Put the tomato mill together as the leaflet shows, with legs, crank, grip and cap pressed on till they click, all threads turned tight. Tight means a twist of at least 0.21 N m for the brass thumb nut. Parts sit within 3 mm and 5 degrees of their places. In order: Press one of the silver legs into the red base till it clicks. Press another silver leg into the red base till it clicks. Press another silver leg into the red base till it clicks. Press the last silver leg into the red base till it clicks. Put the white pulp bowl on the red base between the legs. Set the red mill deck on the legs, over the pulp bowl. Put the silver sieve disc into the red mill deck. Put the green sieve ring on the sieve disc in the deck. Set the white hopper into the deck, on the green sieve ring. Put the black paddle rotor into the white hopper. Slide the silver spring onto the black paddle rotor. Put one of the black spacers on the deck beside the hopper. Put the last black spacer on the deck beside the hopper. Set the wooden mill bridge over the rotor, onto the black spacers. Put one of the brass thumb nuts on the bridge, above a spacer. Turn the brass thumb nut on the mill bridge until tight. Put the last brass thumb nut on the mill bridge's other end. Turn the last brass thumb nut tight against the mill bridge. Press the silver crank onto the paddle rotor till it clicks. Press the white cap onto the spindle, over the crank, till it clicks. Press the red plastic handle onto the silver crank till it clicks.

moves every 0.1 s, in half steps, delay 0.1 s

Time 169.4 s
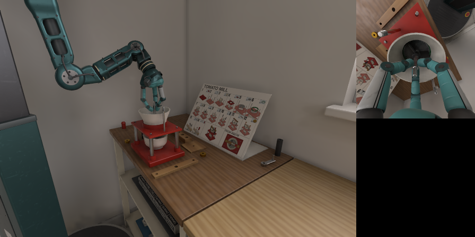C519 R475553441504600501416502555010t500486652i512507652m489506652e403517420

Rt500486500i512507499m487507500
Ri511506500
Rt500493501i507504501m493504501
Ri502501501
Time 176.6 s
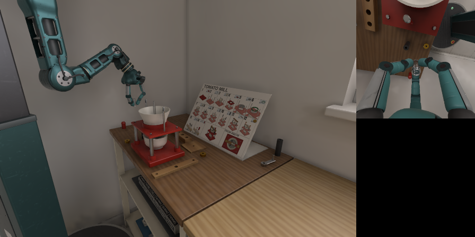C519 R446551469501600501402501478014t500485651i513508652m487508652e394518414

R539450444498520502500
R555452442498522500500
R566456440498522500500
R574458437498522500500
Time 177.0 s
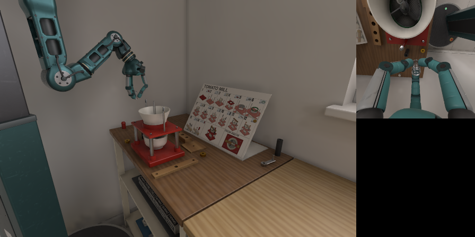C519 R455541457500600500400500493014t500485651i513508652m487508652e398518418

R578458437500522500500
R576462439500522500500
R562482451498518500500
R544504466498514498500
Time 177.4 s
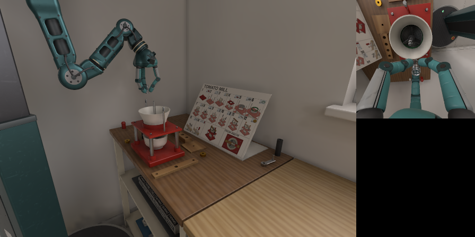C519 R469533446499600501400499507014t500485651i513508652m487508652e407517421

R522520483
R505524495
R498518500
hold
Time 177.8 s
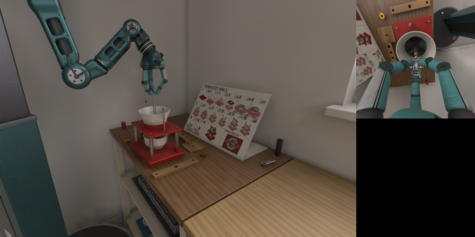C519 R475536441500600500401500513014t500485651i513508652m487508652e408516421

hold
hold
hold
R500508500500500502500
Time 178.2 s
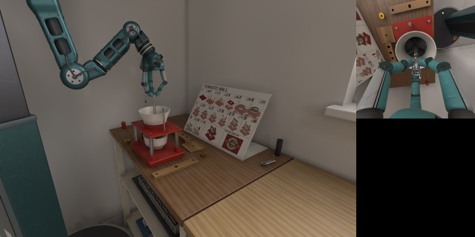C519 R475537441500600500401500513014t500485651i513508652m487508652e408516421

R500518500
R502522500
R502524500
R500528500
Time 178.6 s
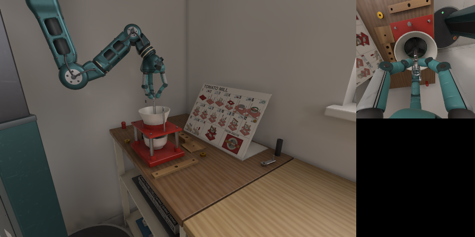C519 R475540441499600500401499513014t500485651i513508652m487508652e407517420

R500532500
R500532500
R500526500
R500514500
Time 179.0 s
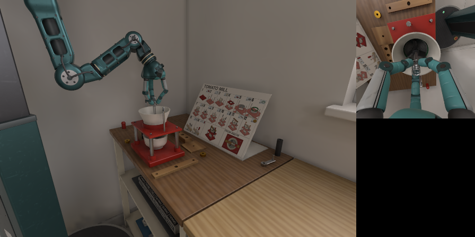C519 R475547441499600500401499513014t500485651i513508652m487508652e403517419

hold
hold
R500512500
R500524500
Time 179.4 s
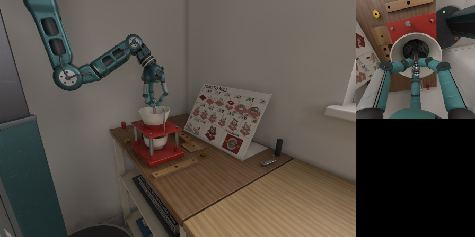C519 R475548441499600500401499513014t500485651i513508652m487508652e403517418

R498540498
R498548498
R500540500
R500528500500500500500t500511495i484491491m516491491
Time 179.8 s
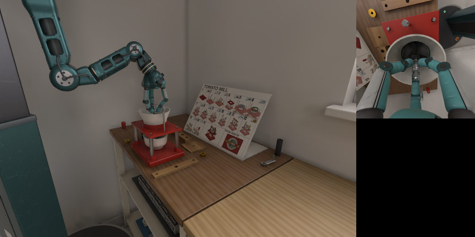C519 R475556440499600500401499513014t500485651i513508652m487508652e400517417

R500514500t500504498i494497497m506497497
Rt500499500i501500500m499500500
Rt500499500
Rt500498500i501501500m499501500
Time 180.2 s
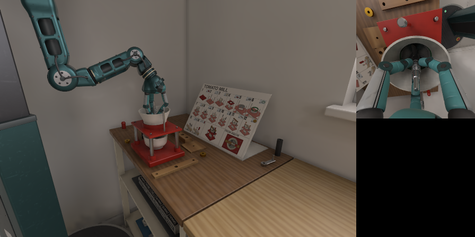C519 R475559440499600500401499513018t500483652i515509652m485509652e399517417

Rt500498500i502501500m498501500
Rt500494500i505503500m495503500
Rt500492501i507504500m493504500
hold
hold
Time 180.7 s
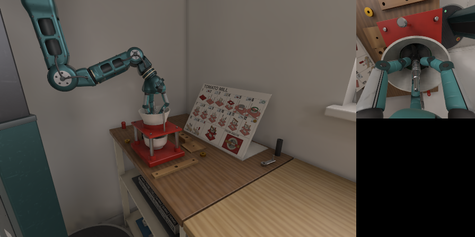C519 R475559440499600500401499513028t500478652i519511652m481511652e399517417

hold
hold
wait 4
R500498500
R500488500
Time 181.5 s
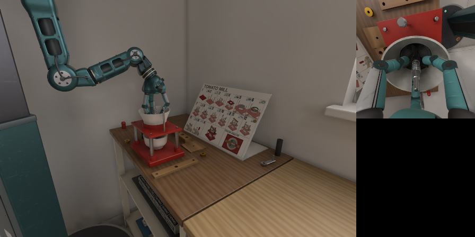C519 R475559440499600500401499513035t500474653i523513652m477513652e399517417

R500474502
R500454502
R500436500
R500426500
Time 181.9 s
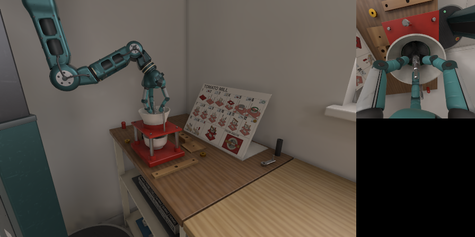C519 R475552441499600500401499513035t500474653i523513652m477513652e401517418

R498428502t500499500
R489448522498492500500
R476468544498482498500t500498500i501501500m499501500
R461486568497474496500t500499500
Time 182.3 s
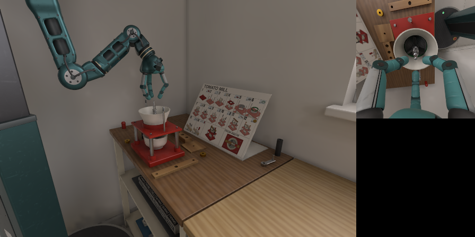C519 R473539444500600499400500509036t500473653i523513652m477513652e406517420

R449498586497468496500t500499500m498501500
R446504590497466496500t500499500
R450508588497466496500i501501500
R456514579499470496500t500499500
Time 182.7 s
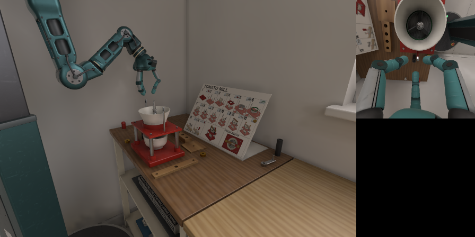C519 R463538461504600497401503486039t500472653i524514653m476514652e403517422

R465520565499474496500
R469532553500478498500
R474540544500482498500t500499500m499500500
R481546535500488498500
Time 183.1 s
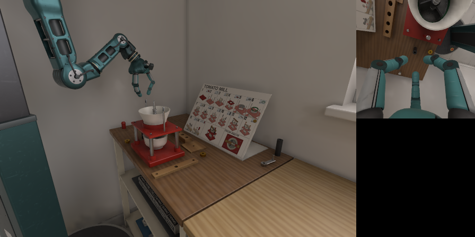C519 R455545476507600496406506466041t500471653i525514653m475514653e401517423

R485554526500492498500
R490562516500494500500
R495568507
R498570502
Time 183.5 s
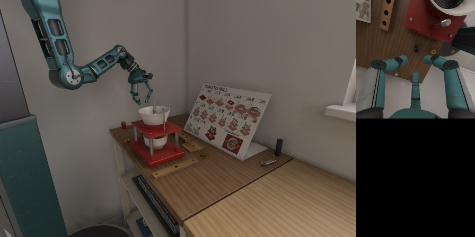C519 R453558480508600496408506462042t500471653i525514653m475515653e399517421

R500572502
R500574500
R500570500
R500554500
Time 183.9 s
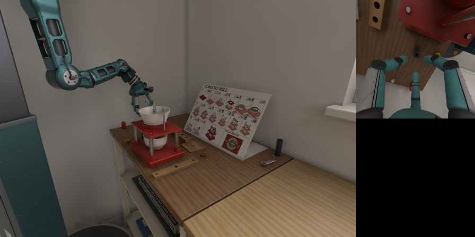C519 R453573480508600496408506462042t500471653i525514653m475515653e398517419

R500534500
R500516500
hold
hold
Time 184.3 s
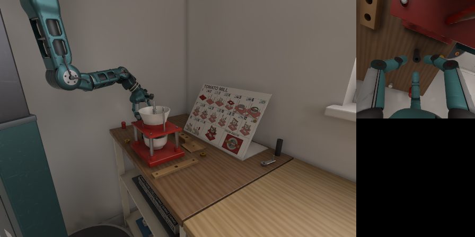C519 R453578480508600496408506462042t500471653i525514653m475515653e398517419

hold
R500500500
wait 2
R500508498500498500500
R501518496
R501532496
R502540498t500503500i497498500m503498500
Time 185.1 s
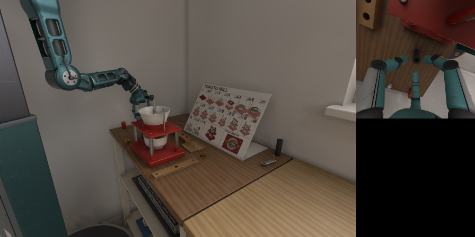C519 R453581479508600497408506461042t500471653i525514653m475515653e397517419

R502536500t500509500i493496500m507496500
R500524500t500512500i489494500m511494500
R500512500t500513500i489494500m511494500
Rt500503499i496498499m504498499
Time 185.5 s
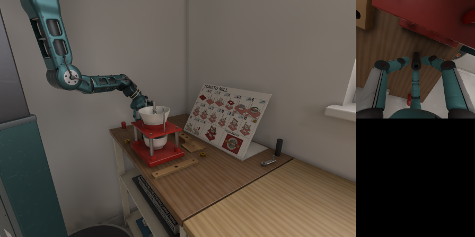C519 R453587479508600496408506461023t500480653i517510653m482510653e398517420

Rt500509495i488493493m512493493
Rt500517490i478487485m522487485
Rt500522487i473484480m528484480
Rt500521488
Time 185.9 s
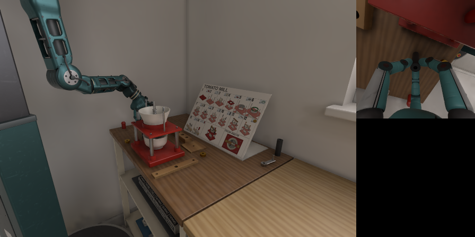C519 R453588479508600497408506461016t500484651i514508652m485509652e398517420

Rt500520489i475485482
hold
hold
R500498500
R500486500
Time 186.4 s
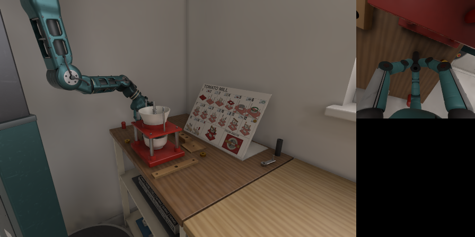C519 R453587479508600497408506461015t500485651i513508651m485509652e398517420

R500470500
R500448500
R500430500
R500420500
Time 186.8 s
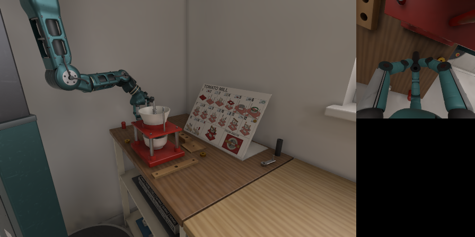C519 R453577479508600497408506461015t500485651i513508651m485509652e397518419

R500418500
R500420500
R502420498500502500500
R505418493500504500500
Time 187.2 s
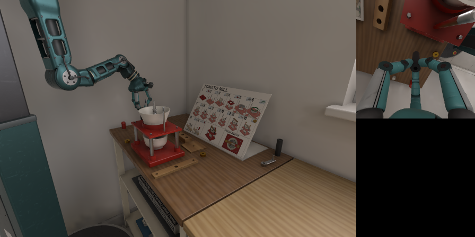C519 R453562479508600497408506461015t500485651i513508651m485509652e397517419

R506420487500508502500
R509418481500512502500
R515418474500516502500
R521418461501522504500
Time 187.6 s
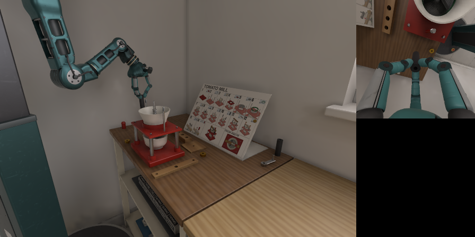C519 R455542475507600497405506470015t500485651i513508651m485509652e401517423

R525418450501528504500
R527422444501530504500
R525434446501528504500i474487483m528484480
R519462461501522504500i474487483
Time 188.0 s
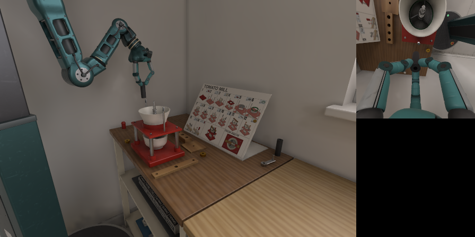C519 R460526464504600498401503490015t500485651i513508651m485509652e408515429

R511488478498512502500i474487483
R505500493498506500500i474487483
Ri474487483
Ri474487483
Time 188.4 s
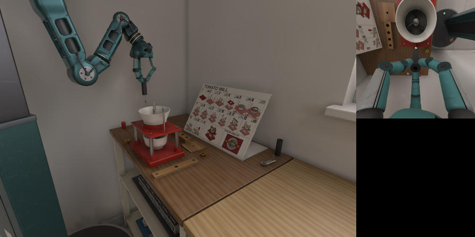C519 R462525461502600497400502496015t500485651i513508651m485509652e410515430

Ri474487483
Ri474487483
Ri474487483m528483479
Ri474487483
Ri474487483
R500500498500498500500i474487483
R503502494502494502500i474487483
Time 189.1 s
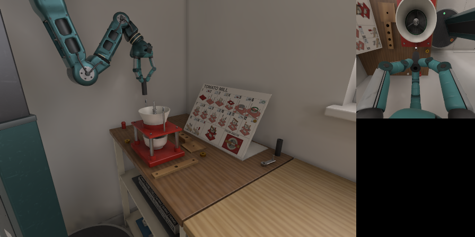C519 R462525461503600497400502496015t500485651i513508651m485509652e410515430

R506506487504490501500i474487483
R508512485504488501500i474487483
R508516487504490501500i474488483
R505520493504494499500t499519490i474488483
